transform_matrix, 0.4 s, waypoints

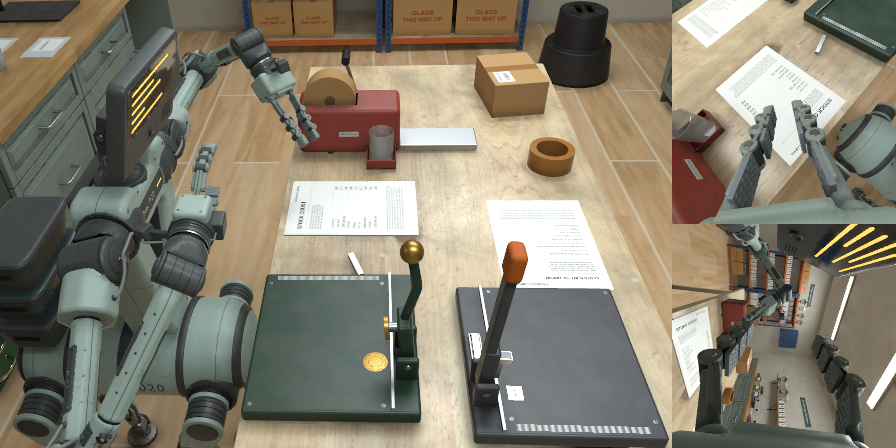R 292 -134 300, -2 100 5, 9 -5 99, 80. L 414 225 162, 53 -46 -71, -61 -79 6, 24. Camera 581 -1051 903, -7 79 -61, 100 5 -4
right matrix: -0.995 0.094 -0.016 0.292 -0.020 -0.046 0.999 -0.134 0.093 0.994 0.048 0.300; gripper: 0.080
left matrix: 0.586 -0.612 0.532 0.414 -0.404 -0.789 -0.463 0.225 0.703 0.056 -0.709 0.162; gripper: 0.024

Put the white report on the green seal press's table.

right matrix: -0.704 0.697 -0.135 0.306 -0.356 -0.182 0.917 -0.078 0.615 0.693 0.376 0.298; gripper: 0.065
left matrix: 0.739 -0.536 0.409 0.468 -0.453 -0.844 -0.288 0.191 0.499 0.027 -0.866 0.089; gripper: 0.008
